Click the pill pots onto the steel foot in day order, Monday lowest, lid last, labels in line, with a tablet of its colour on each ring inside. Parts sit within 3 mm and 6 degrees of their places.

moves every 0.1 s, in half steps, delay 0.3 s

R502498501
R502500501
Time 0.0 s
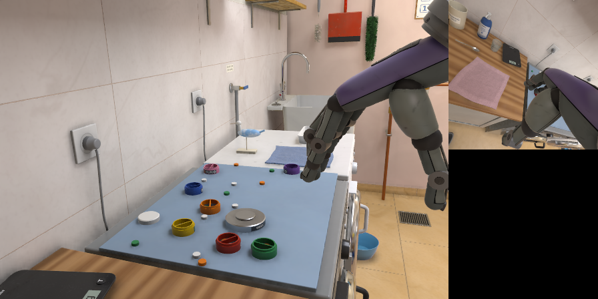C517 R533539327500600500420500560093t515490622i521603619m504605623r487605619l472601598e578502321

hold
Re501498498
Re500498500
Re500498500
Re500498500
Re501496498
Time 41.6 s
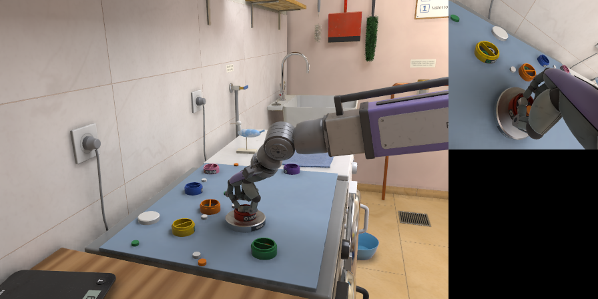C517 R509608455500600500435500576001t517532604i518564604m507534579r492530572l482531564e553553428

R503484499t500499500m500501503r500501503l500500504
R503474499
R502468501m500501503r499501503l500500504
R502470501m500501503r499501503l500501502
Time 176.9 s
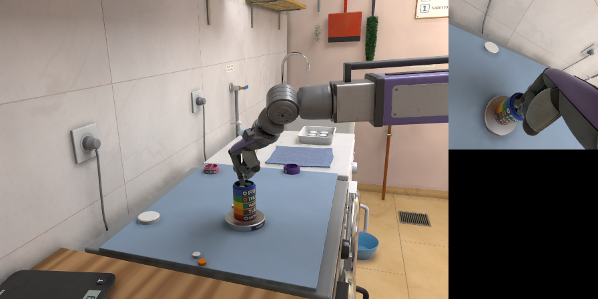C517 R510589455500600500436500577000t522545580i518549619m506537587r492531578l481532571e556537433

Ri500500501
hold
hold
hold
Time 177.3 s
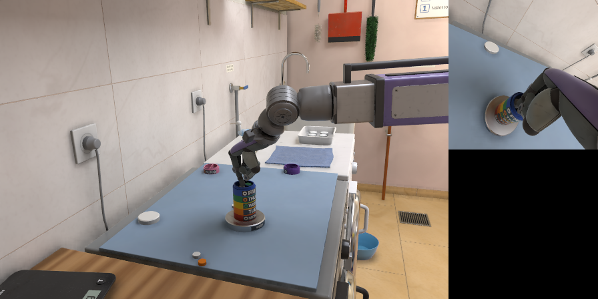C517 R510589455500600500436500577000t522545580i518549619m506537587r492531578l481532571e556537433

Ri500501500
hold
R502500501i499502500
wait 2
R501500503
hold
R498500503i499502501
R498500503
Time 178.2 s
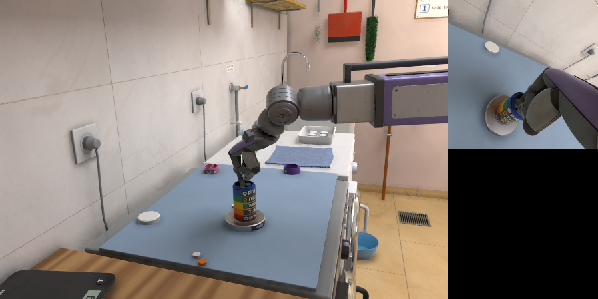C517 R510589455500600500436500577000t522545580i518549619m506537587r492531578l481532571e556537433

R498500503
hold
R501500503i499502501
hold
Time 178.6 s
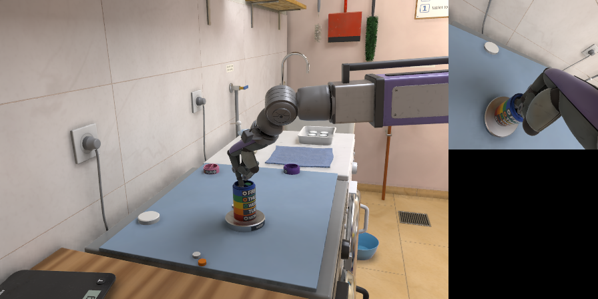C517 R509589455500600500436500577000t522545580i518549619m506537587r492531578l481532571e555537433

hold
R502496501i499503501
R502492501
R502480501i500501500
R502472501i500498499
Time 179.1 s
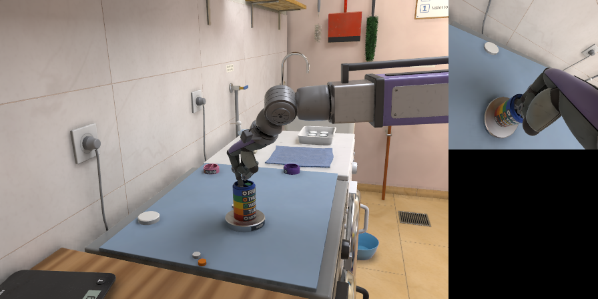C517 R509589455500600500436500577000t522545580i518551620m506537587r492531578l481532571e555537433

R503472502
R503476502i500497499
R502486501i500497499
hold
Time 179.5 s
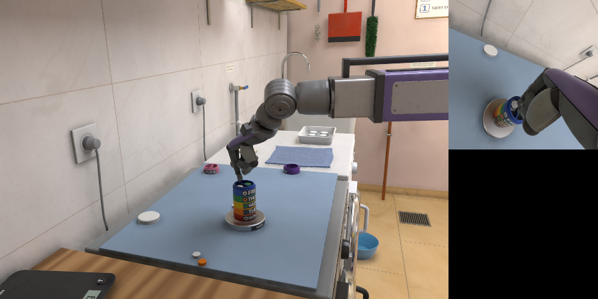C517 R509584456500600500436500577000t522545580i518550619m506537587r492531578l481532571e555533433

Ri500499500
hold
R502500501i500502501
R502506501
R502514501
R501520503
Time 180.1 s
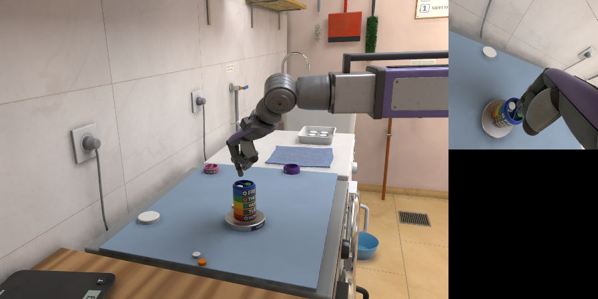C517 R509582456500600500436500577000t522545580i518548619m506537587r492531578l481532571e555532433

R501522503
R502518501
R502512501
R502506501
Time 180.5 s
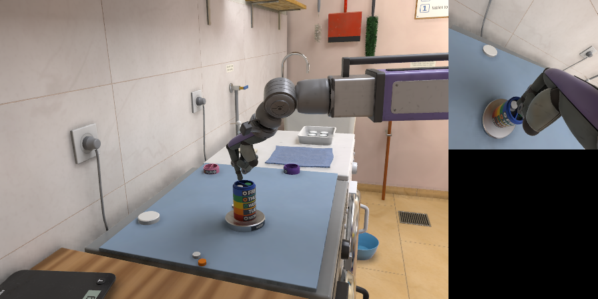C517 R509586456500600500436500577000t522545580i518550619m506537587r492531578l481532571e554536433

R503504502
hold
hold
Ri499501500
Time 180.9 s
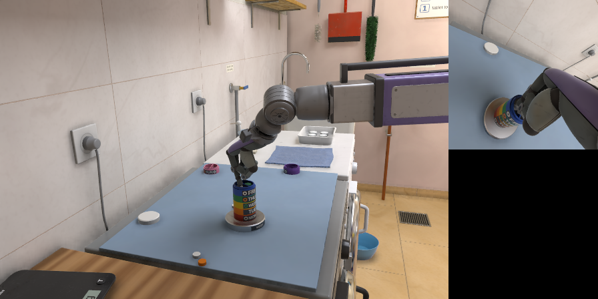C517 R509589456500600500436500577000t522545580i518549619m506537587r492531578l481532571e555537434

hold
R502500501
hold
Ri499502501
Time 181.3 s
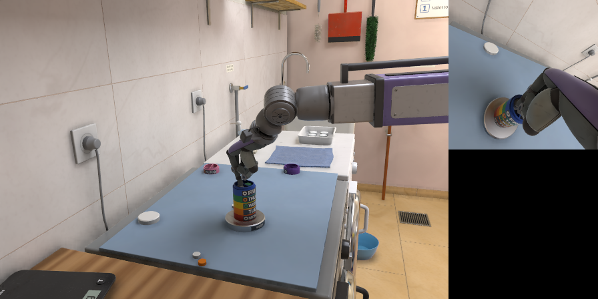C517 R509589456500600500436500577000t522545580i518549619m506537587r492531578l481532571e555537434

R503500499
R505500499
R505500499
R505500499
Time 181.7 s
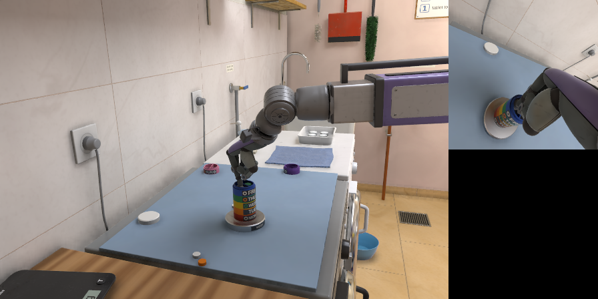C517 R509589456500600500436500577000t522545580i518549619m506537587r492531578l481532571e555537433

R504500498
R504500498
R504500498
hold
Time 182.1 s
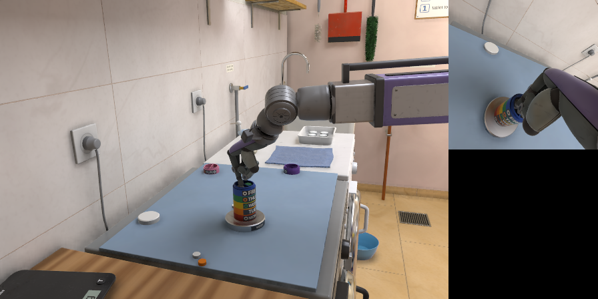C517 R510589455500600500436500577000t522545580i518550619m506537587r492531578l481532571e555537433

hold
hold
R502496501
R502488501i500499500
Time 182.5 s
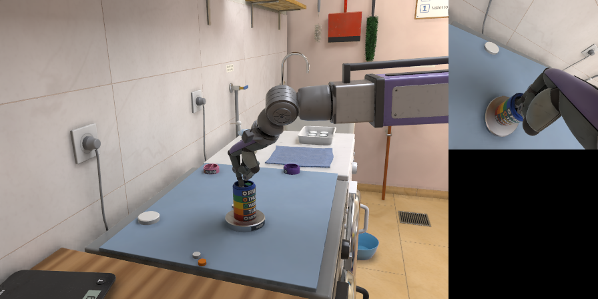C517 R510589455500600500436500577000t522545580i518551620m506537587r492531578l481532571e555537433

R503476502
R504470500
R503472499
R502482501
R502492501
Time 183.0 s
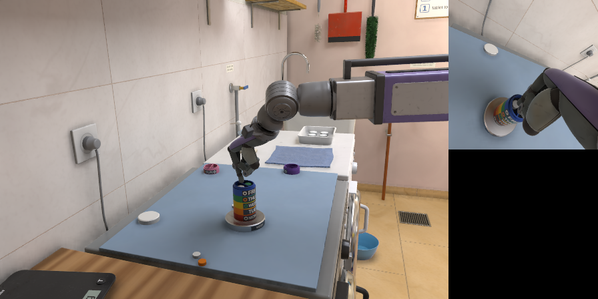C517 R510585455500600500436500577000t522545580i518550619m506537587r492531578l481532571e556534433

hold
R502498501
hold
Rt499500503i500503501m500500501
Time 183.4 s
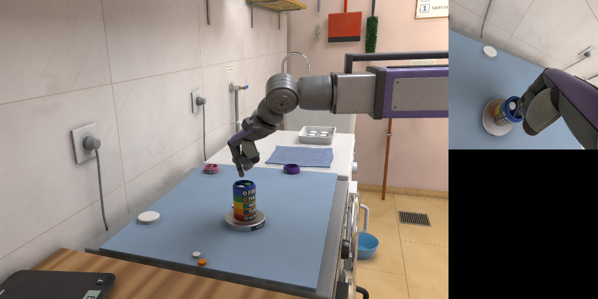C517 R510583455500600500436500577000t522545580i518550619m506537587r492531578l481532571e556532433

Rt498496516i499517504m499506512
Rt496477536i500532504m499522527
Rt495455537i502545499m500549533l501500500
Rt496453524i506535497m501559522
Rt497466507m501544508
Rt499483500i504509498m501524500
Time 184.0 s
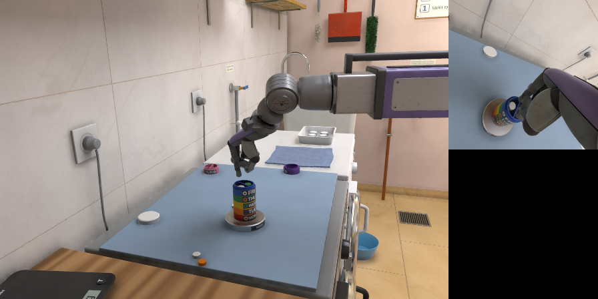C517 R510583455500600500436500577013t519534607i517574624m505550608r492531578l481532571e555532433

hold
Rt500499500i501500500m501500500
R505500508500502500500t500505500i500495502m500494500
R510502518500506500500t500509500i500492502m500490500
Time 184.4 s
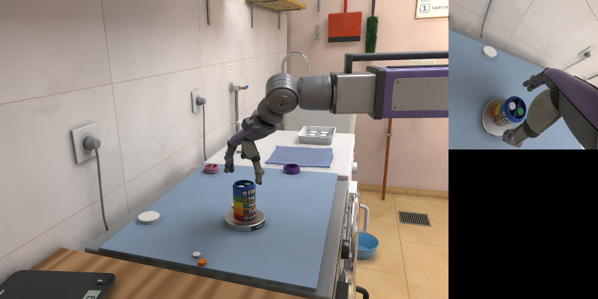C517 R510583455500600500436500577093t515492622i523602619m506603623r492531578l481532571e555532433

R520506536499514502500t500511500i500490503m500489500
R531512556499522502500t500511500i500491502m500489500
R540516573500528500500t500505500i500493501m500495500
R546520586501532498500t500503500m500496500
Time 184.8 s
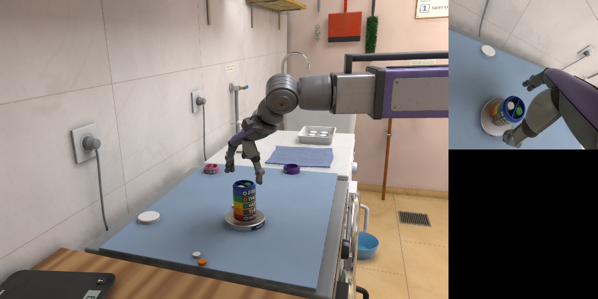C517 R511583457500600500438500579084t515498622i523597621m506597623r492531578l481532571e556533435

R549520593503536499500t500502500
R550522596502538501500t500502500
R550522596500536500500t500504500i500496501m500497500r500500499l501500499
R551520597501536498500t500501500i500500501m500500499
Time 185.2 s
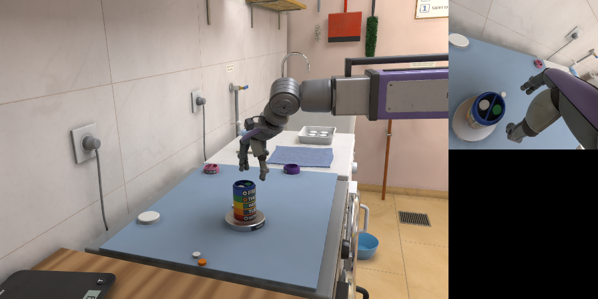C517 R520587474500600499457501590068t515505622i523588623m506589623r492531578l481532571e560536446

R551520594503536499500m500501500
R551522594503538499500
R551522597501538498500
R550520596500536500500
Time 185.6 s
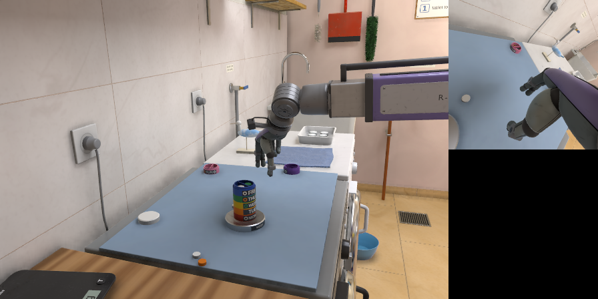C517 R530592494500600499483501598064t516508622i523587623m506587622r492531578l482532570e562541460

R548522595502536501500
R550522596503536499500
R550520596501536498500
R550520596501536498500
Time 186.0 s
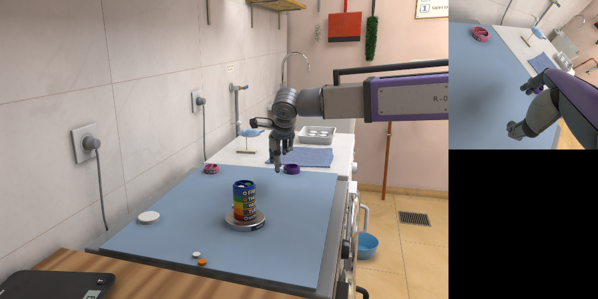C517 R540597515499600499510501599066t515508622i523588623m506588623r492531578l482532570e564545477

R547520589501534498500
R542518577503530499500
R532514559502524501500
R521508539500516500500
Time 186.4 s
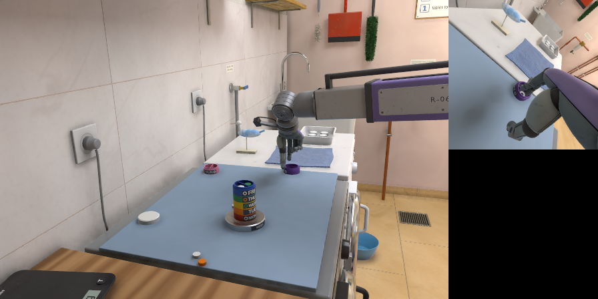C517 R551602535500600500536500593066t515508622i523588623m506588623r492531578l482532570e564549495

R513502522501508498500
hold
hold
hold
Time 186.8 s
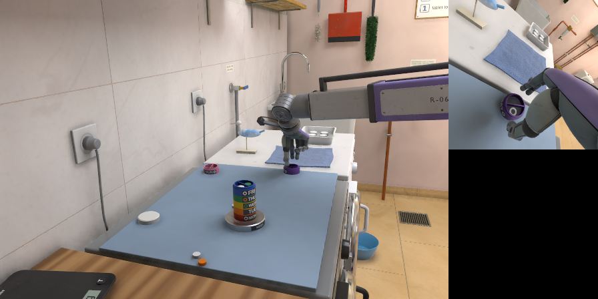C517 R556605546500600500550500587066t515508622i523588623m506588623r492531578l482532570e565551504

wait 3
R501498498
hold
hold
R502500501
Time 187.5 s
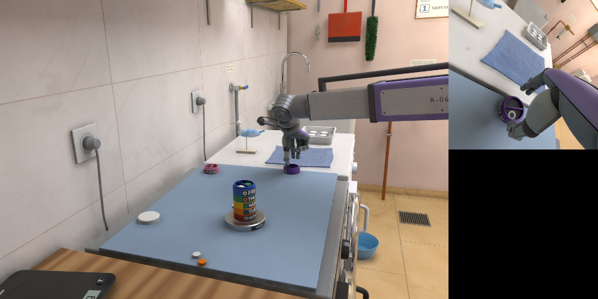C517 R557605546500600501550499586066t515508622i523588623m506588623r492531578l482532570e565551504

R502506501499500502500
R503512499
R503520499
R503524499
R502524501
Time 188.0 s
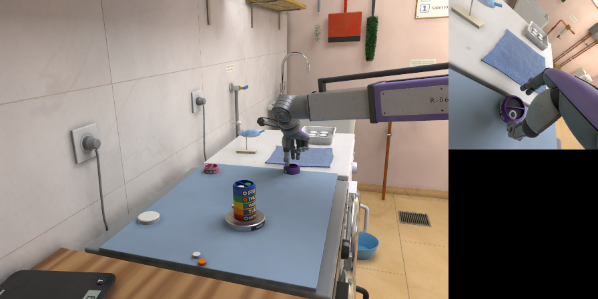C517 R557606546500600500550500586066t515508622i523588623m506588623r492531578l482532570e565552504

R500518500
R501512498
R503508499
hold
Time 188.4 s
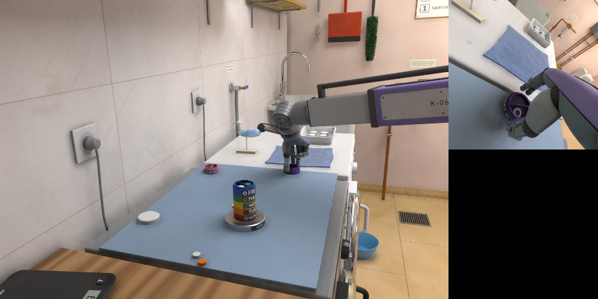C517 R557612547500600500550500586066t515508622i523588623m506588623r492531578l482532570e565557504

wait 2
Rt500504500i500499500m500497500
Rt500505500i500498500m500495500
Ri500497500m500495500
Ri500496500m500495500
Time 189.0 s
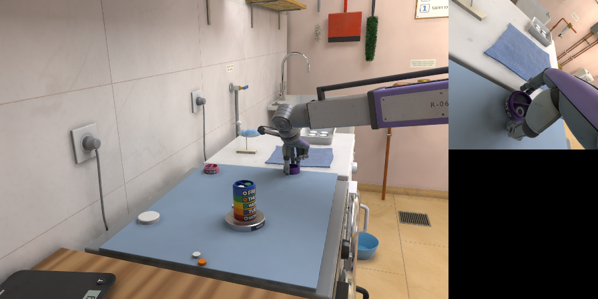C517 R557613547500600500550500586065t516508622i523588623m506588623r492531578l482532570e565558504

Ri500496500m500495500
Rt499501500i500496500m500495500
Rt499502500i500496500m500499500
Rt500498500i500496500m500501500
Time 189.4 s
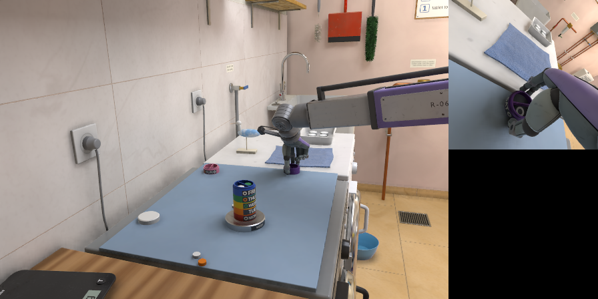C517 R557613547500600500550500586055t516512622i523583623m506581623r492531578l482532570e565558504

Ri500496500
Rt500504500i501500500m500497500
Rt501514498i500496500m500493499r500499497l501500498
Rt501523496i499492500m500489498r500499496l502499496
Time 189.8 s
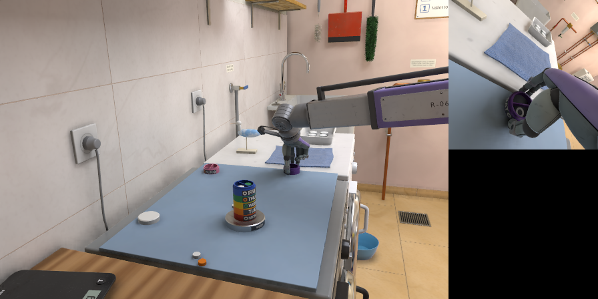C517 R557613547500600500550500586055t515510622i523579623m506581623r492531578l482532570e565558504

R501496498t501523495i499488499m500488497r500499496
R501490498i499487499m500487497r500499496l502499496
R499482497500498500500r500499496l502499496
R496476491500494500500t502522495r500499496l501499496
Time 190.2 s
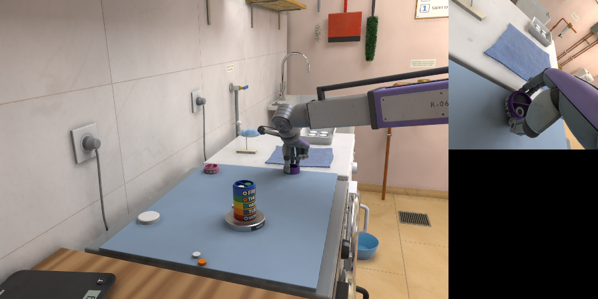C517 R557613546500600500550500586050t515515622i524579623m506580623r492530574l483531567e565558504

R493474481500486500500r500499496l501499496
R488474469500476500500r500499496l501500497
R482476461500470500500r500499496
R479478454500466500500r500499496l501501498
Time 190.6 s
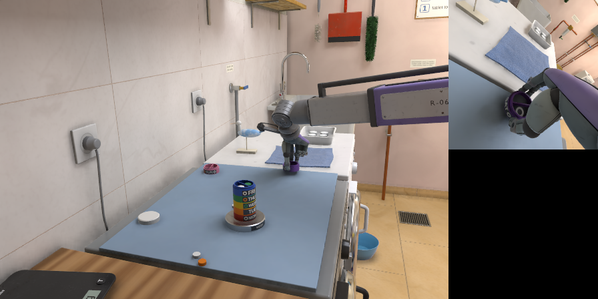C517 R556608544500600500546500589050t515514622i524579623m507579623r492529570l483530562e565554502

R477480453499464502500
R476482450499462502500r499500497l500501499
R476484450500464500500
R478482452500464500500
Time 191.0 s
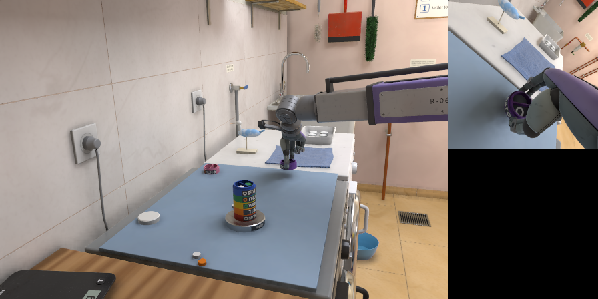C517 R551604535500600500522500597050t515514622i524579623m507579623r493528567l484530558e568550492

R477482453499462502500r500500497l500500499
R477482453499462502500
R476484450499464502500
R476482450500464500500
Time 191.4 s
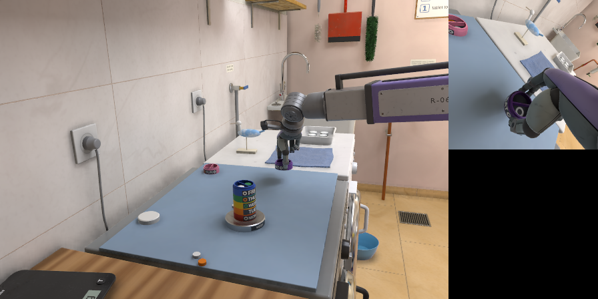C517 R545600525500600500495500600050t515514622i524579623m507579623r492528565l483531557e571547483

R478482452500464500500
R477482453499462502500
R476482450499462502500
R478482452497464501500
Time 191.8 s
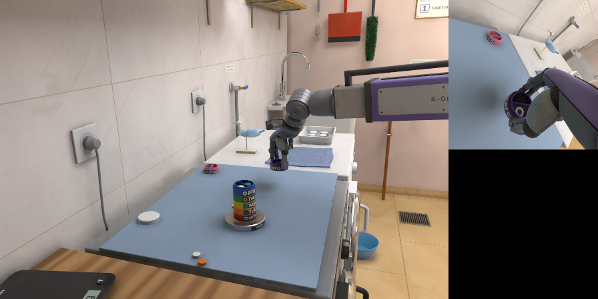C517 R540597514501600500468500595050t515514622i524579623m507579623r492528564l483530556e573544475

R478482452497464501500
R477484453499462502500
R475482452499462502500
R477482453500464500500
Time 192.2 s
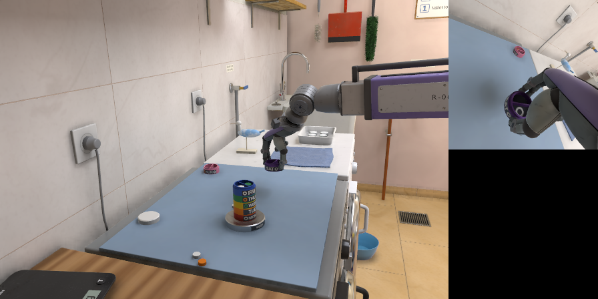C517 R535593503501600500443501582050t515514622i524579623m507579623r492528564l483530556e575541470

R477482453500464500500
R477484453497464501500
R477482453497462501500
R478482452499462502500
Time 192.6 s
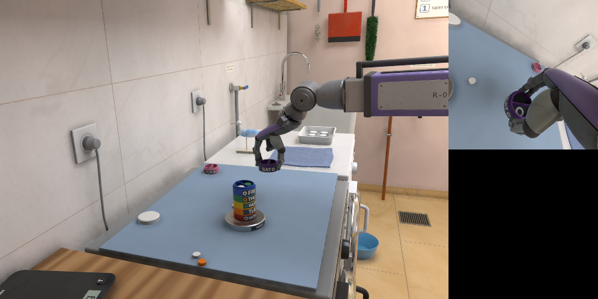C517 R529590493501600500423500563050t515514622i524579623m507579623r492528564l483530556e575538466

R478482452499464502500
R477482453497464501500
R477484453497462501500
R477484453499462502500
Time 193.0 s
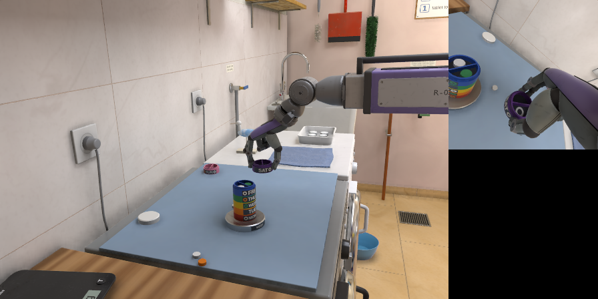C517 R524586482500600500408500540050t515514622i524579623m507579623r492528564l483530556e573535463

R477486453500464500500
R475490452498464499500
R475494452497464501500
R478498452497462501500
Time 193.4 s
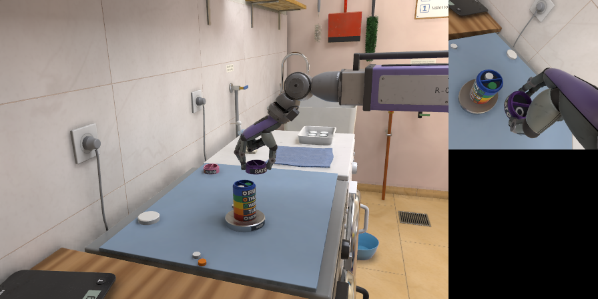C517 R518583472500600500401500513050t515514622i524579623m507579623r492528564l483530556e569533461

R480500455498464499500
R482502461500470500500
R485500470499476502500
R491500480497484501500
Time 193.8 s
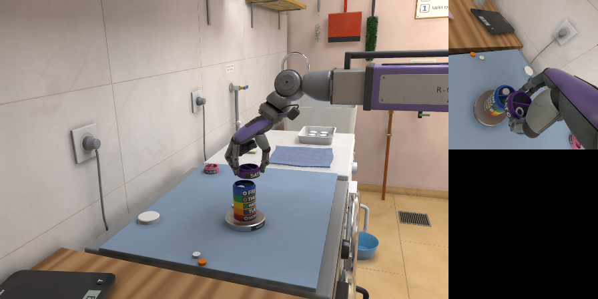C517 R513583462501600500401501485050t515514622i524579623m507579623r492528564l483530556e563532460

R496500491497492501500
hold
R503498499
R502496501500500500500
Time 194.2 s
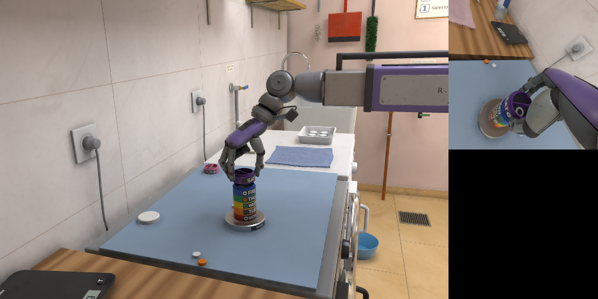C517 R510583457501600499404501473050t515514622i524579623m507579623r492528564l483530556e559533459

hold
R503500502
R505504503
R504506505499498502500
R504508505501498503500
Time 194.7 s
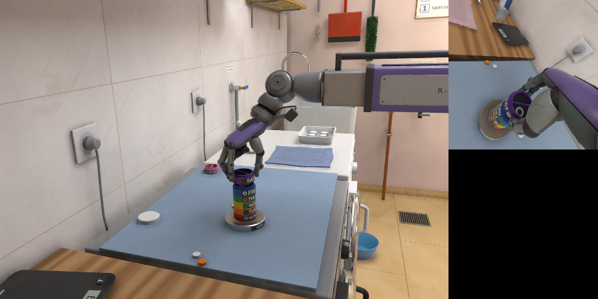C517 R510583457501600499404501473050t515514622i524579623m507579623r492528564l483530556e559533459

R504510505
R503510502
R502506501
R503504499
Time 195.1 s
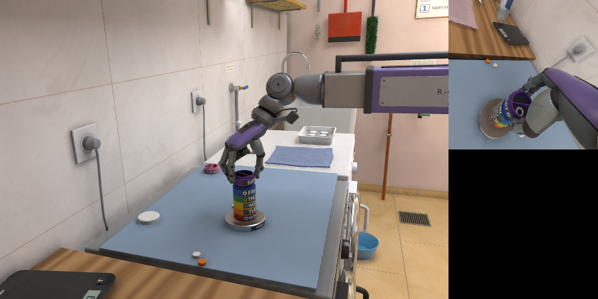C517 R510585457500600500404500472050t515514622i524579623m507579623r492528564l483530556e560535460

hold
Rt503522495i498488498r500501499
R502500501
hold
